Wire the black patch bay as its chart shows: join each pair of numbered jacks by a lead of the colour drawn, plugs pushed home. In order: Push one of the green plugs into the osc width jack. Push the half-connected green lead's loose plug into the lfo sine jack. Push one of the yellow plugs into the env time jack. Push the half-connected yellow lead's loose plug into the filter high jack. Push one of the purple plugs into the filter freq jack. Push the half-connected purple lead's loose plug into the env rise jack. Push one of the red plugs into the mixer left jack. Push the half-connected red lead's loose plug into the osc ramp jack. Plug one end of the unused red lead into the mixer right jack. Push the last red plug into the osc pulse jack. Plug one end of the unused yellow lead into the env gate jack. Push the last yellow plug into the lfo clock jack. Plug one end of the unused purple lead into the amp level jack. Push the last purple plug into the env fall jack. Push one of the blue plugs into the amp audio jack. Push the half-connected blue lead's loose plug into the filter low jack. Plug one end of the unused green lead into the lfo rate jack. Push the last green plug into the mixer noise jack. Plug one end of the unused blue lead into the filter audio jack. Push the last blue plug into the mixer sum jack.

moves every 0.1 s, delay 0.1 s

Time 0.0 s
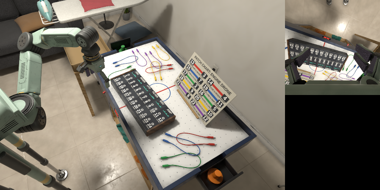C551 R447659402500600500425500566120e367627431

hold
R500497500
R500490500e500491500
R500482500e500482500
R500476500e500477500
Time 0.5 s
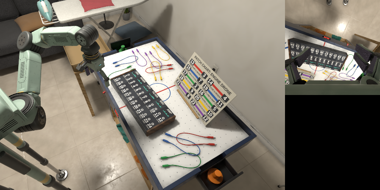C551 R447657402500600500425500566120e367626431

R500475500e500477499
R500477500e500479499
R500483500e500482501
R500492500e499488502
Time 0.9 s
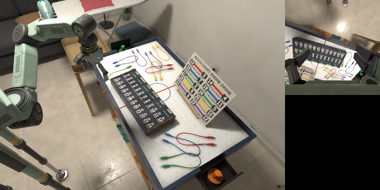C551 R447646402500600500425500566120e367617430

hold
hold
hold
hold
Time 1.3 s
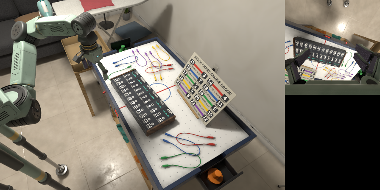C551 R447645402500600500425500566120e367614431

B501501500
B507506500
B519514500
B532524500
B541531501
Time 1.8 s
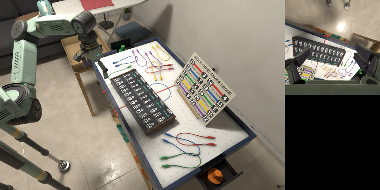C551 R447645405500600500425500566120e367614435

B542532501
B538529501
B528522500
B514511500
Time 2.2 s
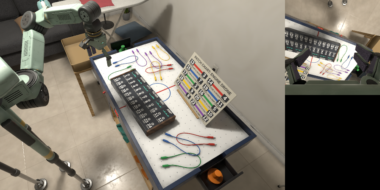C551 R448645427500600500425500566120e368614456

hold
hold
hold
hold
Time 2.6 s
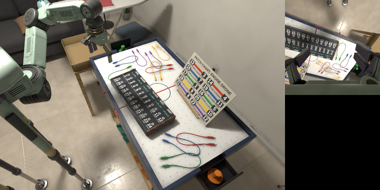C551 R449645431500600500425500566120e368614460

hold
hold
R503504506500501500460
R506510514500501500460
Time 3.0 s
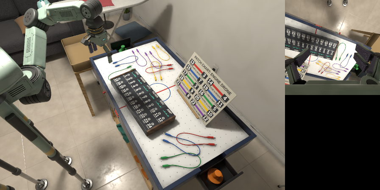C551 R449645431500600500425500566120e368614460

R511520525500502500460
R515527535500504500460
R520535546500505500460
R524540554500505500460
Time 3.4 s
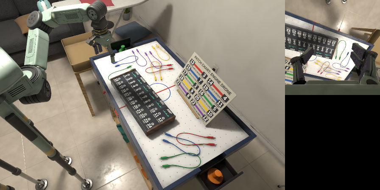C551 R453652440500600500427500568102e370619463

R525543556501505499460e512525509
R525543555501506499460e511514505
R525543556501506499460e514509503
R524542556501505499461
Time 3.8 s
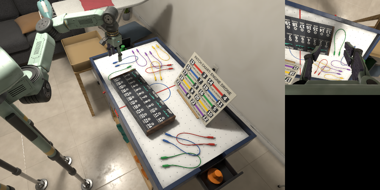C551 R462670463500600499432501574065e375629467

R523542553501505499500
R521542548501505499500
R517541537502504499500
R512541526
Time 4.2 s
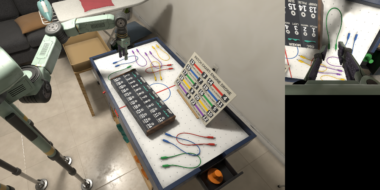C551 R472687484500600498438501578029e384637469

R507537514501502499500
R503530506
R500521502
R500514500
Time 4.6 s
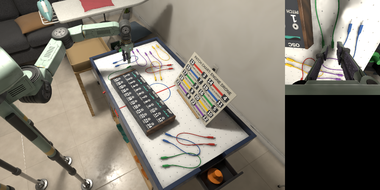C551 R475702492500600499440501580026e387645469

R500507499
hold
hold
hold
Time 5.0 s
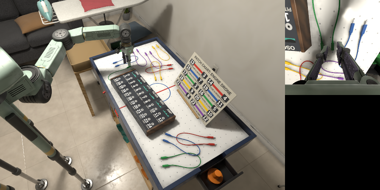C551 R475706492500600500440500580026e387647470

R500504501
R500509501
R500516500500499501500
R500520500
R500518500
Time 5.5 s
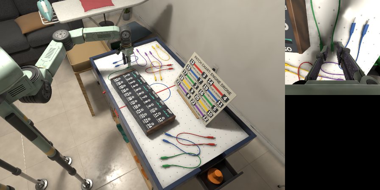C551 R475710492500600500440500580026e387649470

R500512500
R500506500
hold
hold
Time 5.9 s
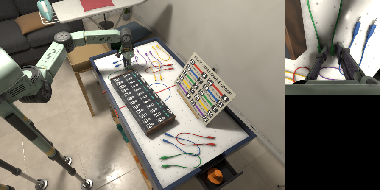C551 R475715492499600500440500580026e387651470

hold
R500501500
R500502500
R500504500
R500505500
